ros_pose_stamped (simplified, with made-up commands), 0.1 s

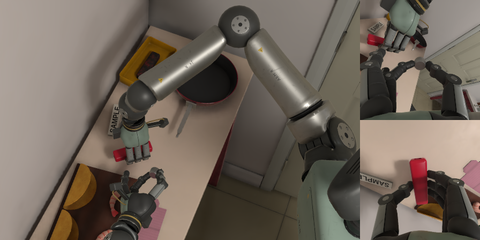R 544 -349 927, 1 -1 -100, -37 93 -1, 24, tips 0 -21 145, 23 21 147, 0 21 147, -23 21 146. L 484 -219 1026, -31 -92 -23, -76 9 65, 21, tips 0 20 144, 23 -78 145, 0 -18 146, -23 -78 145. Base. Camera 487 479 2426, -4 -53 -85, -100 -3 7
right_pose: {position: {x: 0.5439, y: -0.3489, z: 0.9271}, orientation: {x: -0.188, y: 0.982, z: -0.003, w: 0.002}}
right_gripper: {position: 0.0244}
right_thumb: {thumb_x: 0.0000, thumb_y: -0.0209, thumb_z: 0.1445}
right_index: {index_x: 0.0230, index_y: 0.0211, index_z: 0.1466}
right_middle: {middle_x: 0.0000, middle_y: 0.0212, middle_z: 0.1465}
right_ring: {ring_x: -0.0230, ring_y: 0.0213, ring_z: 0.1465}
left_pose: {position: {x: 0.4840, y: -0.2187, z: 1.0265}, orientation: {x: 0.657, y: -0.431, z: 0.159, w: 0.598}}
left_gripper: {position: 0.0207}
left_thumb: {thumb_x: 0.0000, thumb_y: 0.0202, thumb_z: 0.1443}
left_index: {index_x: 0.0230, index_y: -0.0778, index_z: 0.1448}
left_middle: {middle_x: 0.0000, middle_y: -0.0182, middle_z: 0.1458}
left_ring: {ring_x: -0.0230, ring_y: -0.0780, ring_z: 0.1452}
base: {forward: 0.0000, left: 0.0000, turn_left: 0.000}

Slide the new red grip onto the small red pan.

right_pose: {position: {x: 0.5158, y: -0.3408, z: 0.9270}, orientation: {x: -0.318, y: 0.948, z: -0.002, w: 0.003}}
right_gripper: {position: 0.0096}
right_thumb: {thumb_x: 0.0000, thumb_y: 0.0059, thumb_z: 0.1323}
right_index: {index_x: 0.0230, index_y: 0.0063, index_z: 0.1419}
right_middle: {middle_x: 0.0000, middle_y: 0.0063, middle_z: 0.1415}
right_ring: {ring_x: -0.0230, ring_y: 0.0068, ring_z: 0.1422}
left_pose: {position: {x: 0.4837, y: -0.2185, z: 1.0267}, orientation: {x: 0.657, y: -0.431, z: 0.159, w: 0.598}}
left_gripper: {position: 0.0062}
left_thumb: {thumb_x: 0.0000, thumb_y: 0.0039, thumb_z: 0.1380}
left_index: {index_x: 0.0230, index_y: -0.0774, index_z: 0.1450}
left_middle: {middle_x: 0.0000, middle_y: 0.0054, middle_z: 0.1348}
left_ring: {ring_x: -0.0230, ring_y: -0.0777, ring_z: 0.1453}
